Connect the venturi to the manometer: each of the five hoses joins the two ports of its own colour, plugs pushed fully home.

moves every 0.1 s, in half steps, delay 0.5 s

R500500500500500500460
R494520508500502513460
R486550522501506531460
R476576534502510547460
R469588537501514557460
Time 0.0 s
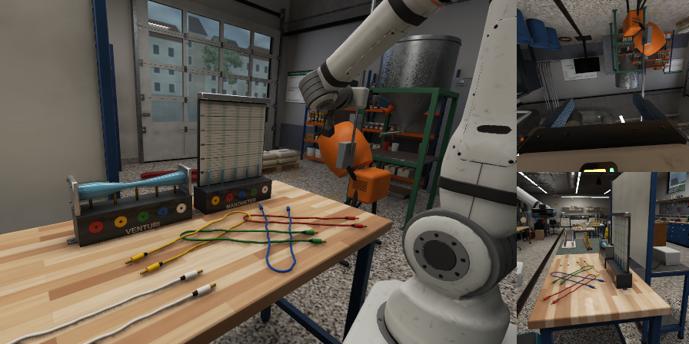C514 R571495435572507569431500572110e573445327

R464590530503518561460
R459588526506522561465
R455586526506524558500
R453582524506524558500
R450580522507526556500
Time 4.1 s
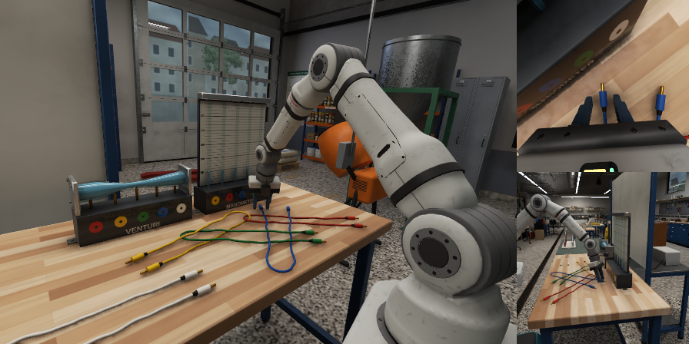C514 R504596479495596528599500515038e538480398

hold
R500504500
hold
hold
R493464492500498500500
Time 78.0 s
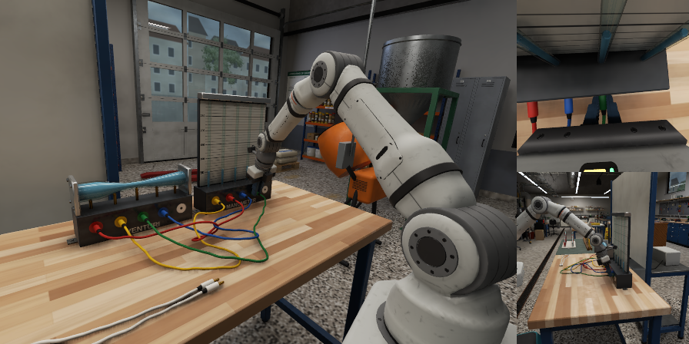C514 R499587492485594532574489566012e540483401

hold
R499470472500500500511
R495442441500502500500
R486430411497514508500
R479446397492530514500
R470462388489538517500
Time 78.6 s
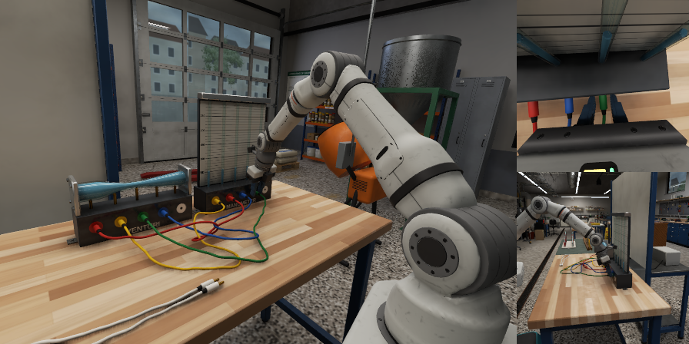C514 R499587492485594532574489566026e540483401

R465468379491540515500
R463476375492538514500
R463482375491538511500
R460488375493536509500
R460490375494534508500
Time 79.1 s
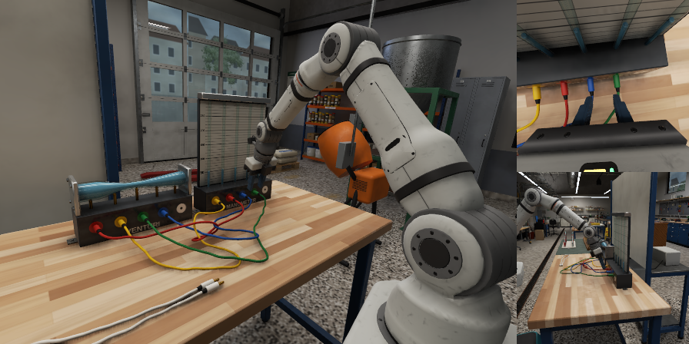C514 R497576477484594531581494559037e542470389

R461494374494534508500
R462496377495534506500
R460500375496534505500
R460502375498536503500
R463506375498536503500
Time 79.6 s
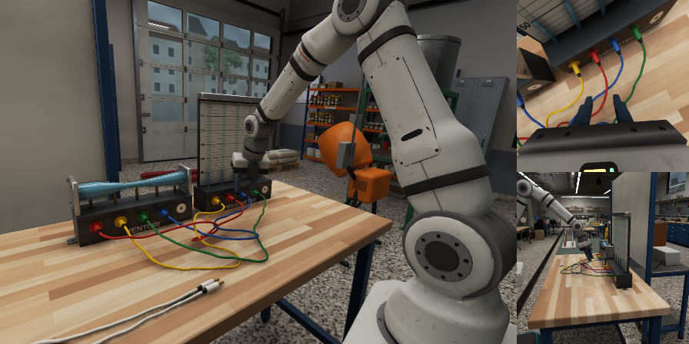C514 R488570446484594531596507529037e542458369

R463508375498538503500
R465514376497538500500
R465516376498540499500
R467522376498544496500
R470526375496548495500
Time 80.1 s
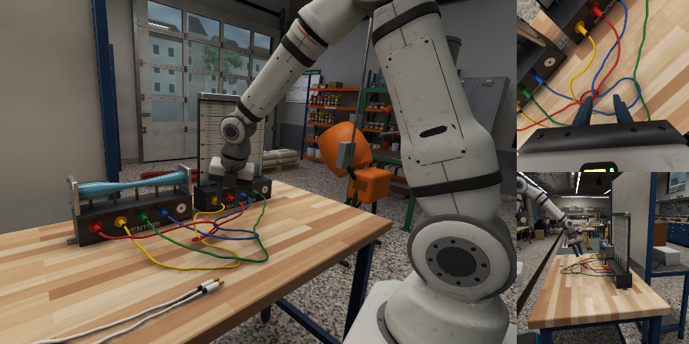C514 R478569414489594532599512499037e540452353

R476534385496554492500
R483540398493556489500
R492540428491550488500
R502534456492540491500
R509532479494526495500
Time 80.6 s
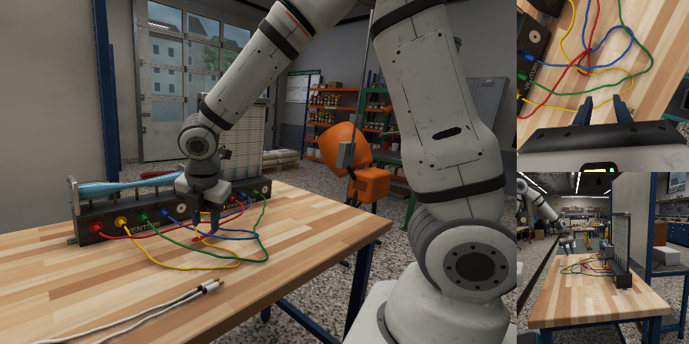C514 R470572382501594534593511466037e533453342

R511530493494514498500
R507522501496506499500
hold
hold
R500498500
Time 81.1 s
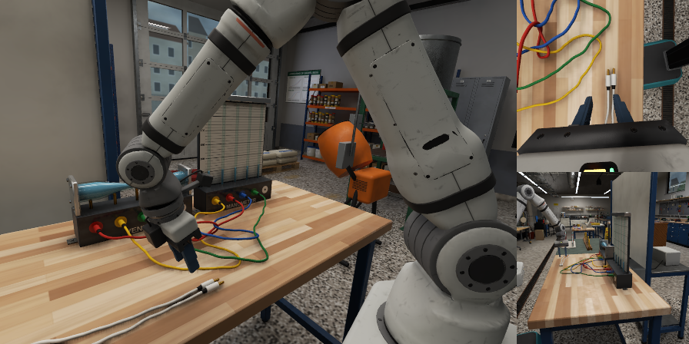C514 R466581360522594525571502430037e519460337

hold
hold
hold
hold
hold
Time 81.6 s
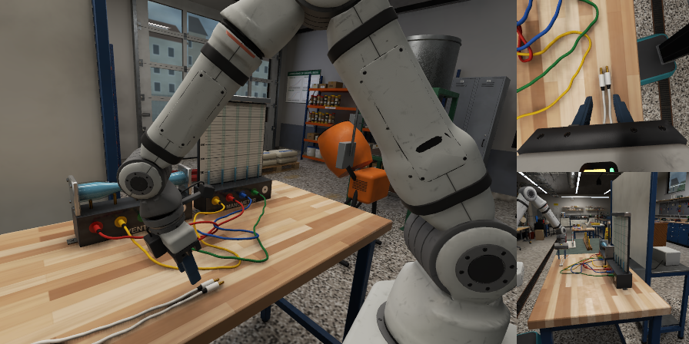C514 R468586359525595521566500425037e516462338

R484520505
R473538509
R477546510501498498500
R493538509
R505526506
R505518506
R499510507
R496506512
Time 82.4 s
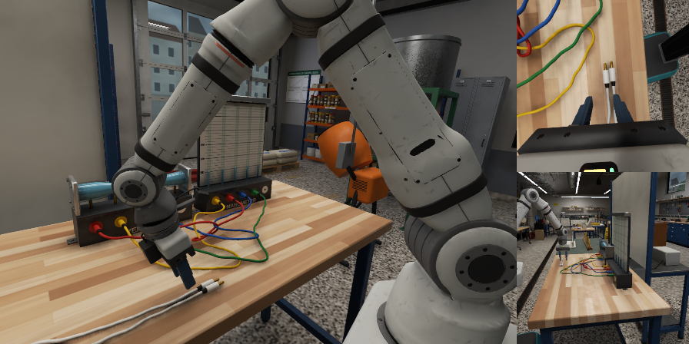C514 R464591360525595521566499425037e512464338

R494506511
R497508508
hold
hold
hold
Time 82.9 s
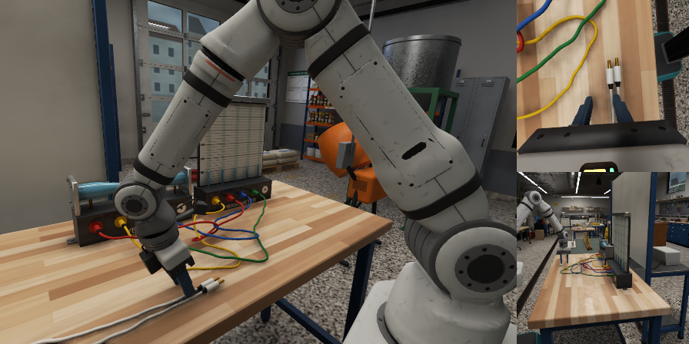C514 R464596362525594522567500426038e508468340

R496504505
R495500506
R494502508
R495504506
R498506503
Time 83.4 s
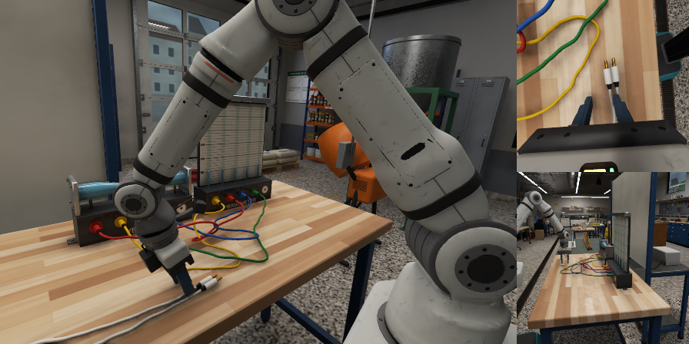C514 R464596363525594521567499426038e507468341

R498508503
hold
hold
R502506497
R509502492
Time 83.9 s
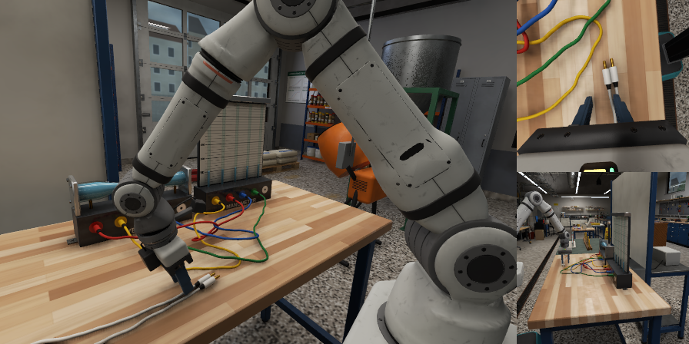C514 R463596364525594522567499426038e507469341

R516502482
R522502474
R525502471
R525500474
R523490480
R520478490
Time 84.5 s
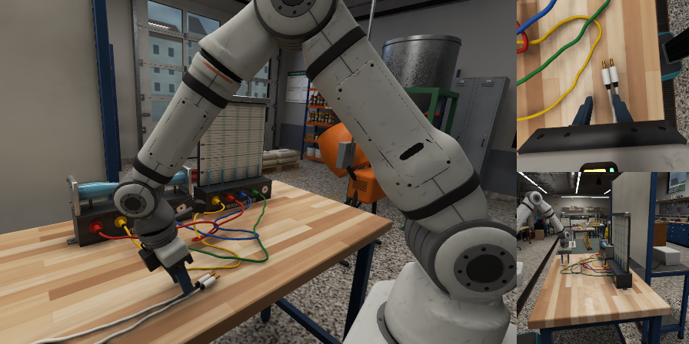C514 R463596363525594522567499426037e507468341

R515472509
R513476525
R511488534
R513496533
R508500522
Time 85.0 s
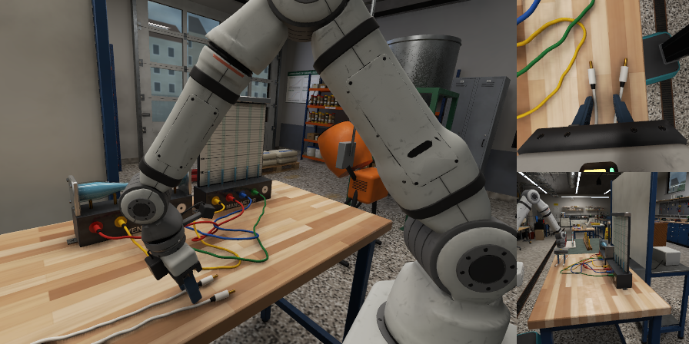C514 R469595358525594522567500426037e511465337

hold
hold
R500500500
hold
R506492495502504501500
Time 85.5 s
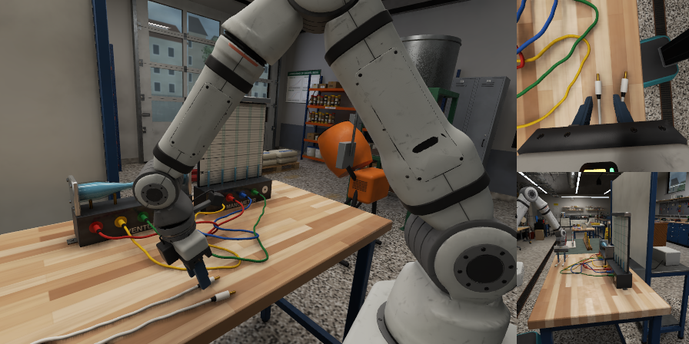C514 R472591363525594522567500426037e515462340

R516478482503508502500
R528476471502514504500
R538496461500518503500
R536514467498518499500
R529522479498516496500
R517516491497512498500
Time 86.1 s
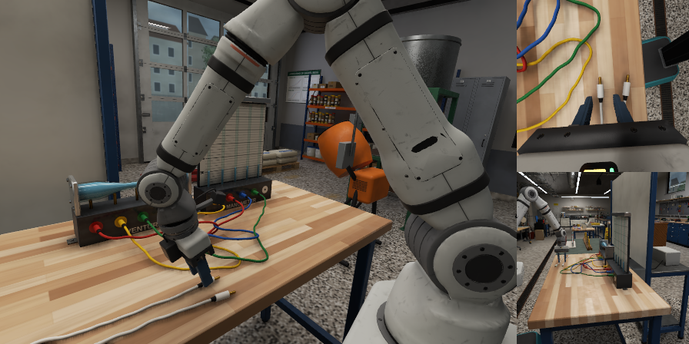C514 R473590364525594522566500425037e516462340

hold
hold
hold
R505512496500506500491
R509524495500512500500
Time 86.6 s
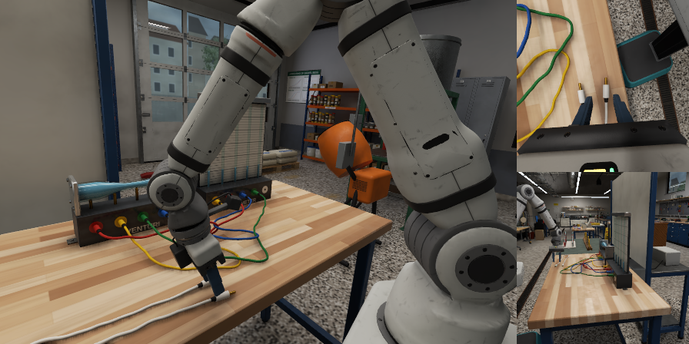C514 R481590357527594519556501417037e520459337

R510528497500512500500
R507522501
R506518502
R504514501
hold
